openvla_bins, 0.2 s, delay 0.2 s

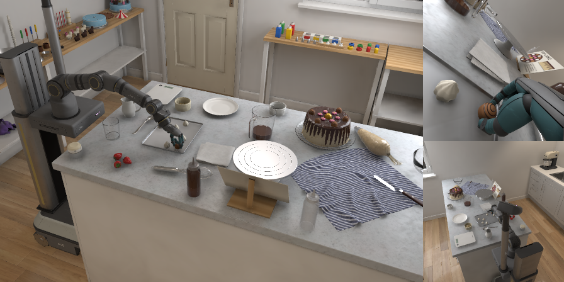R -163 21 1976, 6 85 52, 82 26 -51, 15, tips 13 19 105, 12 58 106, 5 36 62. Base. Camera 1162, 1 -82 -57

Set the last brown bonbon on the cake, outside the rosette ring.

128 128 128 128 128 128 0 128 130 128 128 126 128 128 128 127 128 128 128
